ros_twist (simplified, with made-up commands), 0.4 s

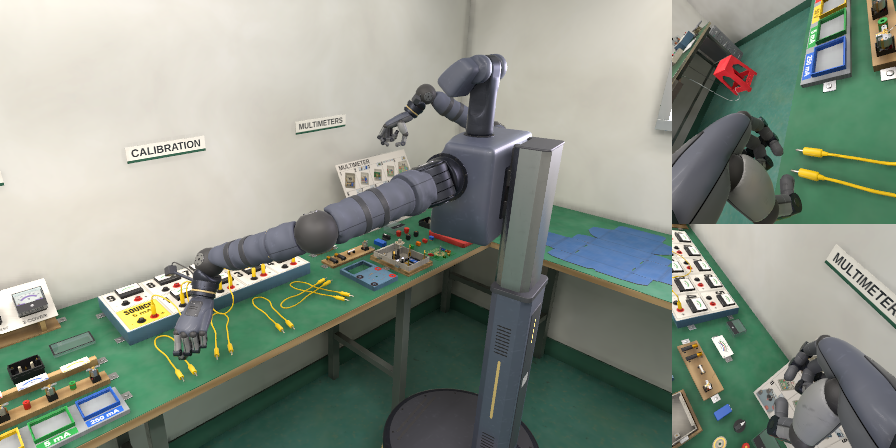R 475 -243 371, -8 19 -98, 93 37 0, 11, tips 17 28 106, 17 66 108, 7 44 74, -10 41 66, -21 40 59. L 411 724 56, 0 0 -100, 41 -91 0, 13, tips 17 -27 106, 17 -67 107, 7 -43 74, -10 -40 66, -21 -39 60. Base. Camera -461 1250 776, 58 -72 -37, -78 -63 0

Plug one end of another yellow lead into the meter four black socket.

right_twist: {linear: {x: 0.000, y: 0.000, z: 0.000}, angular: {x: 0.00, y: 0.00, z: 0.00}}
right_gripper: {position: 0.011}
right_thumb: {thumb_x: 0.000, thumb_y: 0.000, thumb_z: 0.000}
right_index: {index_x: 0.000, index_y: 0.000, index_z: 0.000}
right_middle: {middle_x: 0.000, middle_y: 0.000, middle_z: 0.000}
right_ring: {ring_x: 0.000, ring_y: 0.000, ring_z: 0.000}
right_little: {little_x: 0.000, little_y: 0.000, little_z: 0.000}
left_twist: {linear: {x: -0.003, y: 0.003, z: -0.096}, angular: {x: 0.01, y: 0.01, z: 0.11}}
left_gripper: {position: 0.014}
left_thumb: {thumb_x: 0.000, thumb_y: 0.000, thumb_z: 0.000}
left_index: {index_x: 0.000, index_y: 0.000, index_z: 0.000}
left_middle: {middle_x: 0.000, middle_y: 0.000, middle_z: 0.000}
left_ring: {ring_x: 0.000, ring_y: 0.000, ring_z: 0.000}
left_little: {little_x: 0.000, little_y: 0.000, little_z: 0.000}
cmd_vel: {linear: {x: 0.000, y: 0.000}, angular: {z: 0.000}}
